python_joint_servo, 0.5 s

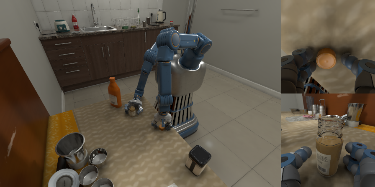R joints -29 112 -32 72 -14 -82 105, 536 144 38, 64 76 -10, 76 -65 0, 61, tips 0 -43 116, 15 41 117, -15 41 117. L joints 2 71 -40 97 59 21 78, 423 348 23, 0 0 -100, 87 -50 0, 49, tips 0 36 115, 15 -36 117, -15 -35 117. Torso joints 81. Camera 802 794 681, -37 -73 -57, -89 46 -1
right.servo_j([-0.501, 1.953, -0.554, 1.264, -0.249, -1.425, 1.826])
right.gripper.move(0.061)
right.move_thumb(0.000, -0.043, 0.116)
right.move_index(0.015, 0.041, 0.117)
right.move_middle(-0.015, 0.041, 0.117)
left.servo_j([0.039, 1.233, -0.690, 1.693, 1.028, 0.359, 1.368])
left.gripper.move(0.049)
left.move_thumb(0.000, 0.036, 0.115)
left.move_index(0.015, -0.036, 0.117)
left.move_middle(-0.015, -0.035, 0.117)
torso.move(0.081)

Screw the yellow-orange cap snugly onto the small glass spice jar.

right.servo_j([-0.502, 1.949, -0.549, 1.278, -0.242, -1.432, 1.819])
right.gripper.move(0.024)
right.move_thumb(0.000, -0.027, 0.116)
right.move_index(0.015, 0.026, 0.118)
right.move_middle(-0.015, 0.026, 0.118)
left.servo_j([0.039, 1.232, -0.689, 1.694, 1.028, 0.358, 1.367])
left.gripper.move(0.037)
left.move_thumb(0.000, 0.029, 0.116)
left.move_index(0.015, -0.027, 0.117)
left.move_middle(-0.015, -0.027, 0.118)
